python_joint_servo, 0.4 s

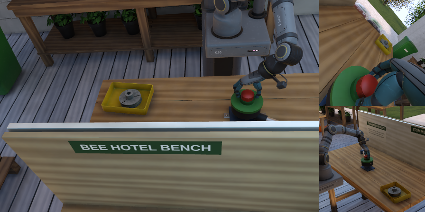R joints -44 47 -39 79 -7 76 113, 514 47 122, 0 0 -100, -16 -99 0, 53, tips 13 6 105, 18 73 106, 3 72 106. Torso joints 558. Base. Camera 1263 -109 918, -65 -16 -74, -9 99 -13
arm.servo_j([-0.764, 0.824, -0.678, 1.374, -0.117, 1.322, 1.980])
arm.gripper.move(0.053)
arm.move_thumb(0.013, 0.006, 0.105)
arm.move_index(0.018, 0.073, 0.106)
arm.move_middle(0.003, 0.072, 0.106)
torso.move(0.558)
base.move(0.000, 0.000, 0.000)

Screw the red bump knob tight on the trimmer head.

arm.servo_j([-0.845, 0.427, -0.655, 1.956, -0.539, 0.496, 1.363])
arm.move_index(0.017, 0.073, 0.106)
